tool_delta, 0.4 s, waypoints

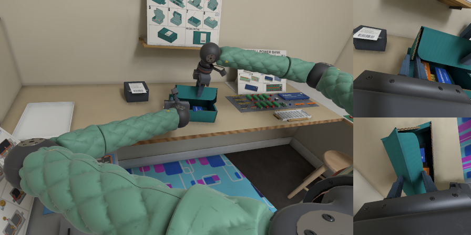R 168 451 929, -3 98 21, 8 22 -97, 48. L 55 499 896, -8 19 98, 100 -2 9, 14. Base. Camera 600, 7 56 83, 99 -13 0

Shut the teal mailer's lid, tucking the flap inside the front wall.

R500505505506500500499 L502492457503497506508 B500500500
